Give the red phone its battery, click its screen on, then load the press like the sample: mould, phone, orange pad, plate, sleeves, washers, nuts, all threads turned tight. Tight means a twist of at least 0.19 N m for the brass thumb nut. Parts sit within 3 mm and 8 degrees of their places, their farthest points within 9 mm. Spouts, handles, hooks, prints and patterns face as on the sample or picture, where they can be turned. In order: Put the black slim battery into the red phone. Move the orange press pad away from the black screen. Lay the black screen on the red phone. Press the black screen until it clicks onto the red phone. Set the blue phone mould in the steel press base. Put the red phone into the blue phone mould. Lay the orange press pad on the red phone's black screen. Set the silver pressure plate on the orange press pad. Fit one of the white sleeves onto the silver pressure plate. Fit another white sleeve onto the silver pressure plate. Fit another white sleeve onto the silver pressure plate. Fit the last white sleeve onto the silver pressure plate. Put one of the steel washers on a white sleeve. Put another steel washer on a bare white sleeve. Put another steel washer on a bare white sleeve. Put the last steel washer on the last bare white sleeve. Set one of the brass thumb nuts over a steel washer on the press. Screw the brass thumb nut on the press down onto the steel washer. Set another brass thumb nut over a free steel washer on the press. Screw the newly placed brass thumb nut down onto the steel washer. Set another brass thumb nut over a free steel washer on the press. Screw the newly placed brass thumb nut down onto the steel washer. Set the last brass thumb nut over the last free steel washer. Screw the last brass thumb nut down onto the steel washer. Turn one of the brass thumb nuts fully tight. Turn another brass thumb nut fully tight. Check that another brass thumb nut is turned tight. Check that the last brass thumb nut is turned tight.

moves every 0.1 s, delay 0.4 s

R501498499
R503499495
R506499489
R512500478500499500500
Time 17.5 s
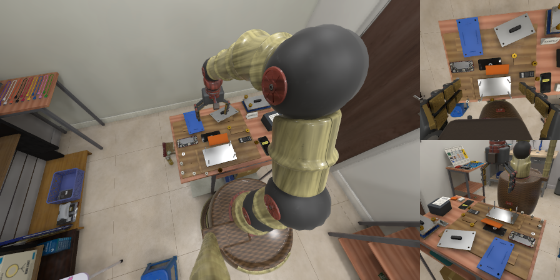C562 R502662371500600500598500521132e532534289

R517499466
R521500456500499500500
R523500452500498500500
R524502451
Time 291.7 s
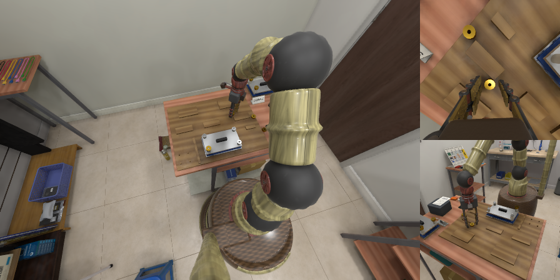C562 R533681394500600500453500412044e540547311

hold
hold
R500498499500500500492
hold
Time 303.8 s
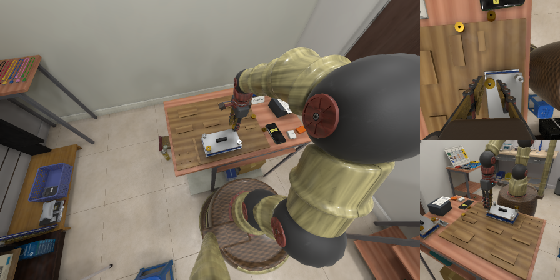C562 R531664358500600500533500406033e541533274

R501498499500442500500
R501498499500442500500
R501499499500442500500
R501499499500442500500
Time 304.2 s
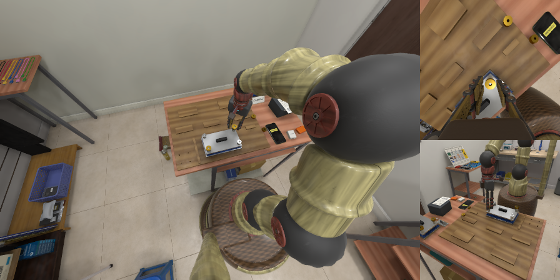C562 R531664358500600500592500461033e541533274

R500499500500442500500
R500498500500442500500
R501499499500441500500
R501499499500441500500
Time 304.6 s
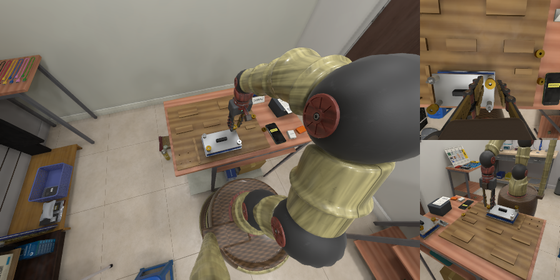C562 R531664358500600500591500542033e541533274

R501499499500442500500
R501498499501442500500
R501498499501442500500
R501498499500442500500
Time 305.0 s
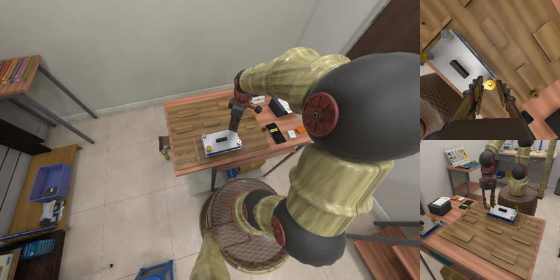C562 R531664359500600500529500596033e541533274

R500499499500442500500
R500499499500442500500
R501499499500446500500
R501498499500465500500
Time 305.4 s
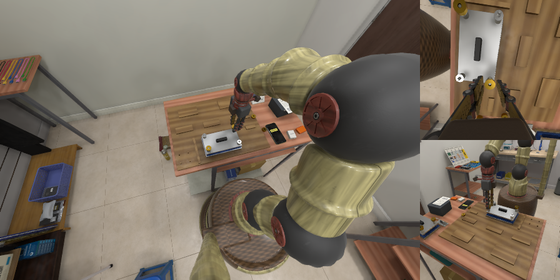C562 R531664358500600500458500591033e541533274

R501498499500486500500
hold
R501499499500500500484
hold
